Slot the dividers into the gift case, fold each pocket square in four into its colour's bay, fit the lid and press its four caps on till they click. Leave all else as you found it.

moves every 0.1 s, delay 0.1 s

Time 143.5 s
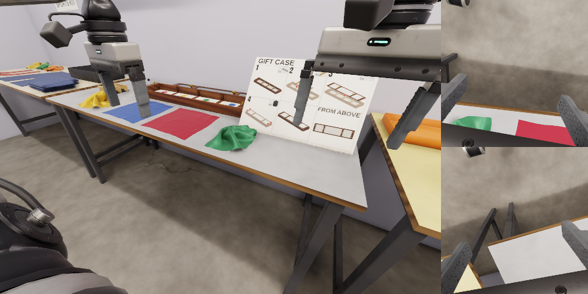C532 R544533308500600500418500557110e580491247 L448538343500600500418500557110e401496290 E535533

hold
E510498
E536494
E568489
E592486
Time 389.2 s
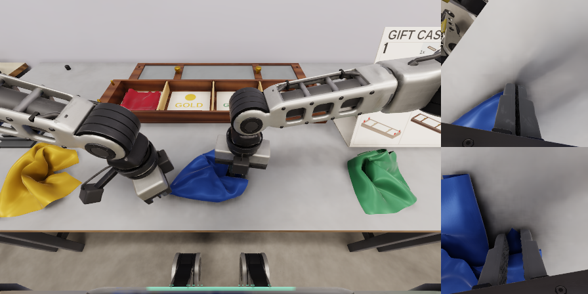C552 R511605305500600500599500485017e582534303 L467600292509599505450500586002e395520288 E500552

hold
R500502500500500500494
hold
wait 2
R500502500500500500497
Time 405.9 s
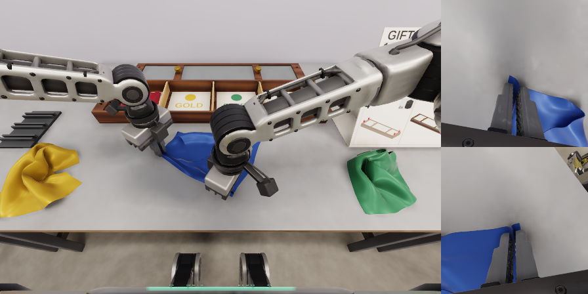C552 R504605295500600500449500414006e572529306 L456605324500600500551500586006e398524291 E500552

hold
hold
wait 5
R500498501 L500498499
R500493501 L500493499
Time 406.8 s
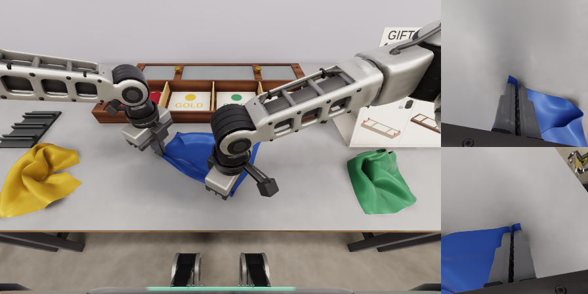C552 R505605295500600500449500414002e573529306 L456605324500600500551500586002e398524290 E500552

R499489501 L501490500
R499488500 L501489500
R500489500 L500489500
R502488501 L500488500
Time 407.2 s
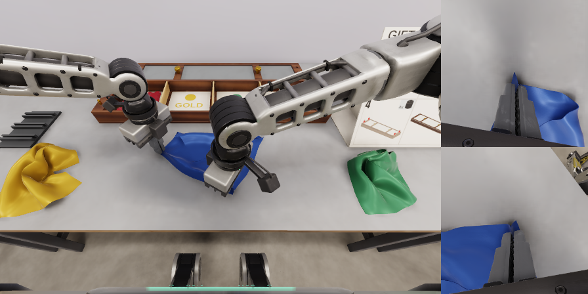C552 R504600295500600500449500414002e573526306 L457600323500600500551500586002e397522290 E500552

R507481504500497500500 L503481498500497500500
R512474507500493500500 L506473497500493500500
R515471509499492500500 L508470496500492500500
R514470510499492500500 L509471496499492500500e503484499
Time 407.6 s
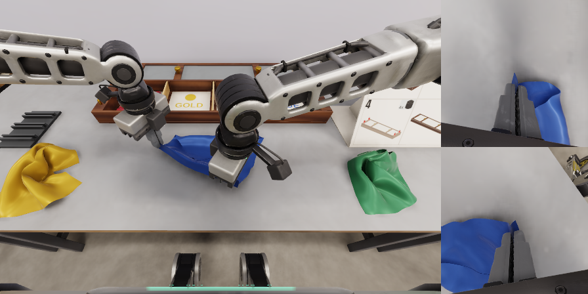C552 R508591297500600500455500411002e580521303 L458591322500600501545499589002e397517289 E500552

R514470510500492500500 L508471496499493500500e504484499
R514471510501493499500 L508470496500493500500e504483498
R514471510500493499500 L509470496500492500500e505485499
R514470510500492500500 L509470496500492500500e505486499
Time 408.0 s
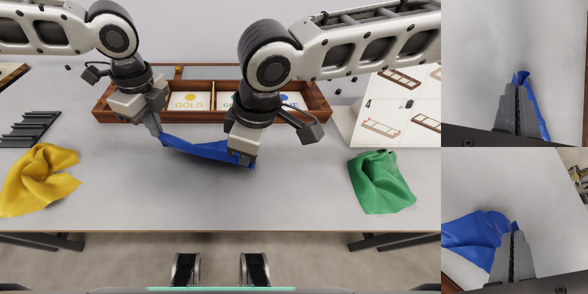C552 R514578302500600500465500406002e587514299 L462578321500600500535500594002e399510288 E500552

R514470510500492500500 L509470496500492500500
R513471510500492500500 L509470495500492500500
R513471510500492500500e510487490 L509471496499492500500
R513470510500492499500 L510471496499492500500
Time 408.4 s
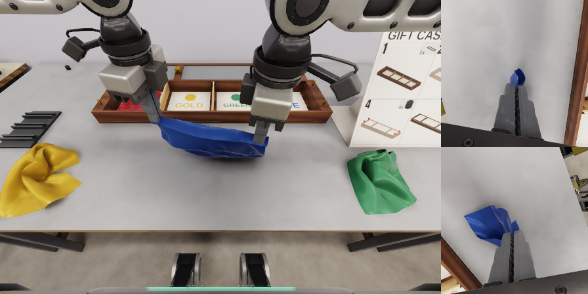C552 R520564306499600500477500403002e592509295 L466564319500600500523500597002e401504287 E500552

R512470511500493499500 L510470495500492500500
R512471511500493500500 L510470495500493500500
R512471510500492500500 L510470496500493500500e510482497
R512470510500492500500 L511470496500492500500e511481496
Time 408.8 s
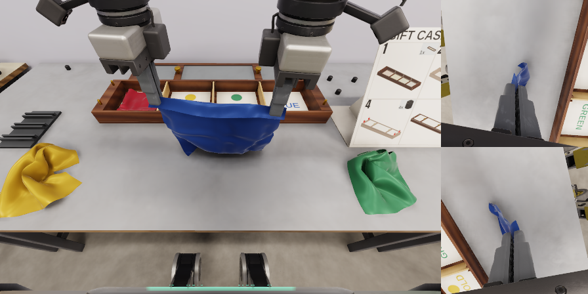C552 R526551311500600500489500401002e595506292 L470551317500600500512500599002e405497287 E500552

R512470510500492500500 L511471495500492500500
R511473510500493499500 L510473496500493500500
R506483506 L506483498500496500500
R501495502500499500500
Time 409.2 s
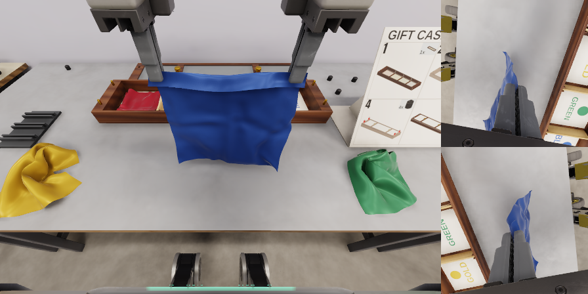C552 R530539315500600500500500400002e595503290 L475538315500600500500500600002e409491286 E500552

hold
hold
L500500500
hold
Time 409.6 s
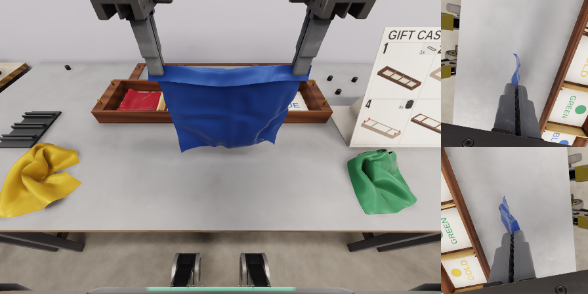C552 R530538315500600500500500400002e595503290 L475538315500600500500500600002e409491286 E500552

hold
hold
hold
hold
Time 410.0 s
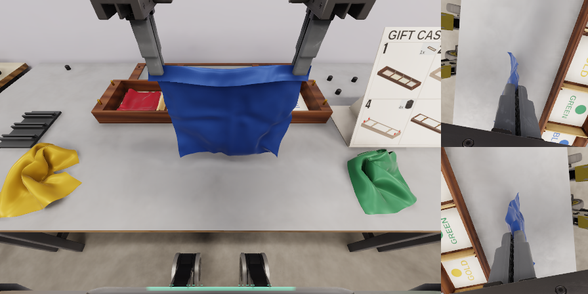C552 R530538315500600500500500400002e595503290 L475538315500600500500500600002e409491286 E500552

hold
R500505491 L500504491
R500509483 L500508483
R500509480 L500509480
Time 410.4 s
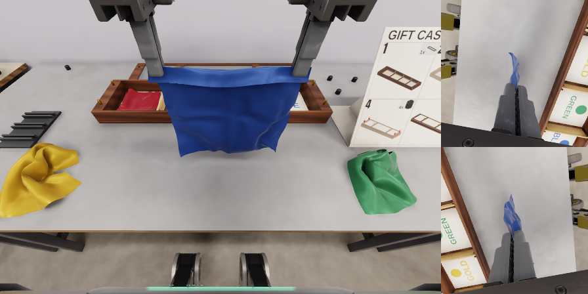C552 R530540312500600500500500400002e597504290 L475540312500600500500500600002e408492285 E500552

R500509480e507499494 L500510480e494499495
R500509480 L500510480e494498494
R500509480 L500509480
R500509480 L500510481
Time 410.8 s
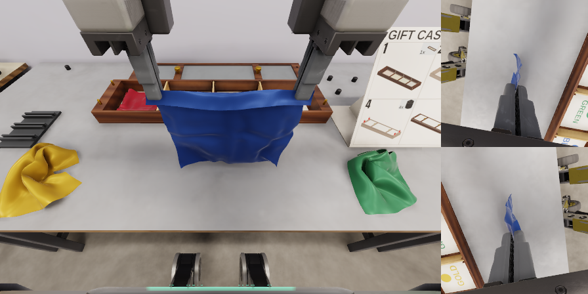C552 R530544304500600500500500400002e600504287 L475544303500600501500499600002e405491283 E500552

R500510482 L500510483
R500509491 L500509491
R500509501500499500500 L500508500
R500509506 L500509506499499500500
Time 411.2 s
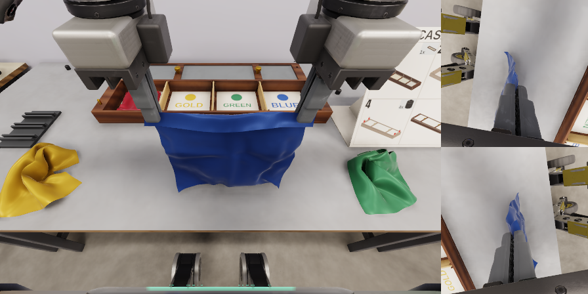C552 R531548298500600500500500400002e601505287 L475548298500600500500500600002e404492283 E500552

R500508507 L500509507
R500508511 L500508511
R500509515 L500508515
R500509517 L500509517
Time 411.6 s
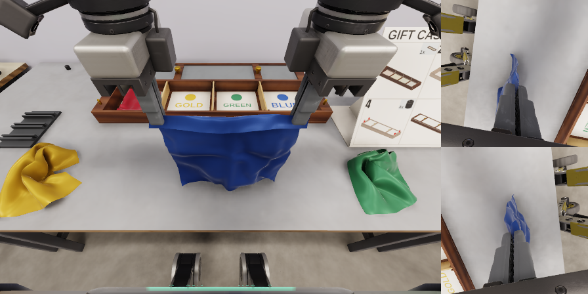C552 R531552302500600500501500400002e600508289 L475552302500600499499501600002e405495285 E500552

R501509517 L500509517e503502504
R501510517 L500510517
R500510517 L500510517501500500500
R500512517 L500512517
